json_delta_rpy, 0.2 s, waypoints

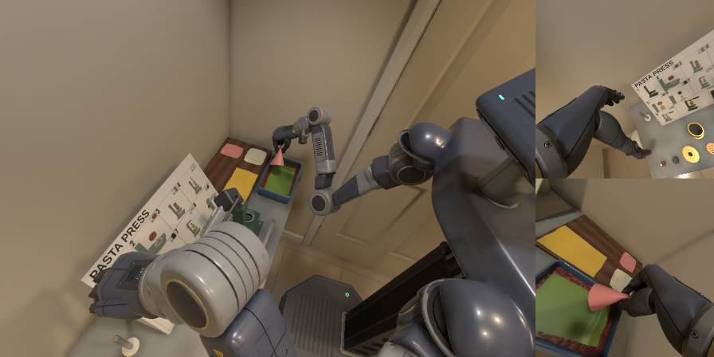R 462 -409 905, 1 -4 -100, 100 -6 1, 0, tips 15 37 125, 16 52 126, 7 45 63, -10 43 56, -22 42 51. L 537 293 1187, 0 0 -100, -100 0 0, 96, tips 15 12 123, 21 -106 124, 4 -106 125, -13 -107 122, -28 -104 102. Base. Camera 387 378 1603, 8 -66 -74, -96 -26 12

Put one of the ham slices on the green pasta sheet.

{"right": {"position": {"x": -35.9, "y": -2.2, "z": -55.8}, "rotation": {"roll": 0.6, "pitch": 0.5, "yaw": 0.1}, "thumb": {"thumb_x": 1.1, "thumb_y": 15.6, "thumb_z": -5.0}, "index": {"index_x": 2.2, "index_y": -14.7, "index_z": -5.0}, "middle": {"middle_x": 0.0, "middle_y": -0.3, "middle_z": 0.6}, "ring": {"ring_x": -0.5, "ring_y": -0.5, "ring_z": 0.5}, "little": {"little_x": 0.4, "little_y": 0.0, "little_z": 0.0}}, "left": {"position": {"x": 0.2, "y": -0.3, "z": -0.3}, "rotation": {"roll": -0.3, "pitch": 0.3, "yaw": 0.0}}, "base": {"forward": -0.1, "left": -0.4, "turn_left": 0.0}}
